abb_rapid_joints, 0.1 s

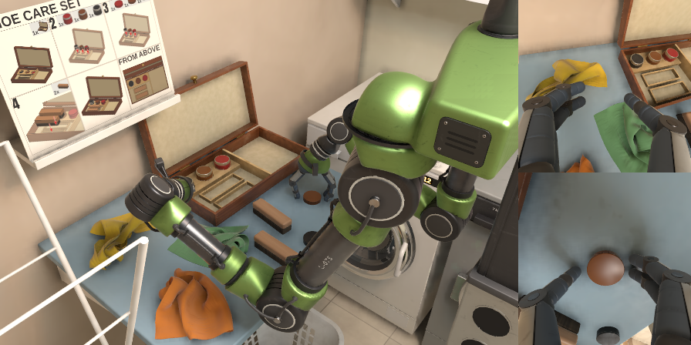R joints -2 -4 123 24 -86 147, 466 -163 897, 0 0 -100, -76 -65 0, 68, tips 0 -43 145, 12 42 146, -12 42 146. L joints 19 17 110 65 -106 65, 630 238 1041, 68 -28 -67, -35 -94 3, 55, tips 0 37 145, 12 -36 147, -12 -35 146. Torso joints 619. Base. Camera -179 808 1815, 53 -61 -59, -75 -66 -1
T_ROB_R: MoveAbsJ [-2.0,-3.7,123.4,23.5,-86.4,147.4], vmax, fine, tool0;
T_ROB_R: g_MoveTo 67.9;
T_ROB_R: Set_thumb [0.0,-42.9,145.2];
T_ROB_R: Set_index [11.5,42.1,146.4];
T_ROB_R: Set_middle [-11.5,42.1,146.4];
T_ROB_L: MoveAbsJ [19.0,17.2,109.9,64.7,-106.4,65.5], vmax, fine, tool0;
T_ROB_L: g_MoveTo 55.0;
T_ROB_L: Set_thumb [0.0,37.0,145.1];
T_ROB_L: Set_index [11.5,-35.6,146.7];
T_ROB_L: Set_middle [-11.5,-34.7,146.1];
Set_torso [618.9];
Set_base [0.0,0.0,0.0];

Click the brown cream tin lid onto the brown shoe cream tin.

T_ROB_R: g_MoveTo 58.9;
T_ROB_R: Set_thumb [0.0,-37.9,145.2];
T_ROB_R: Set_index [11.5,37.1,146.4];
T_ROB_R: Set_middle [-11.5,37.1,146.4];
T_ROB_L: g_MoveTo 54.8;
T_ROB_L: Set_thumb [0.0,36.7,145.0];
T_ROB_L: Set_index [11.5,-35.8,146.7];
T_ROB_L: Set_middle [-11.5,-34.2,146.2];
